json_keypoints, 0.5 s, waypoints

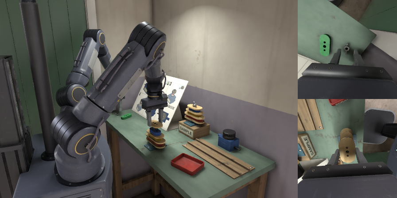R 411 67 123, 0 0 -100, -98 -18 0, 49. L 330 550 45, 0 0 -100, -59 81 0, 41. Base. Camera 68 -819 528, 32 90 -29, 94 -34 -2
{"right": {"points": [411.0, 66.6, 243.5, 444.9, 73.2, 123.4, 376.6, 60.3, 123.5]}, "left": {"points": [330.6, 550.2, 164.7, 312.5, 574.2, 44.7, 348.2, 525.4, 44.8]}, "base": [0.0, 0.0, 0.000]}

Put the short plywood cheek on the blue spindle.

{"right": {"points": [412.1, 66.2, 232.3, 441.3, 71.8, 112.3, 382.7, 60.9, 112.3]}, "left": {"points": [330.5, 550.3, 164.7, 312.4, 574.3, 44.7, 348.2, 525.4, 44.8]}, "base": [-0.1, 0.1, 0.000]}
